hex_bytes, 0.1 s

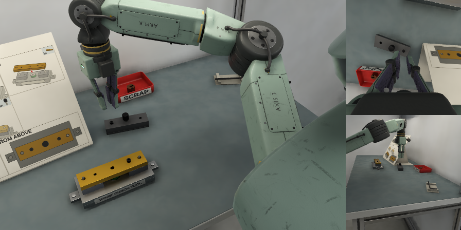R -183 486 649, 0 100 0, -81 0 -58, 16. Base. Camera 587, -2 64 77, 100 2 0

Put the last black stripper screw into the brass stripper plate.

800800859800800800DDD800800800
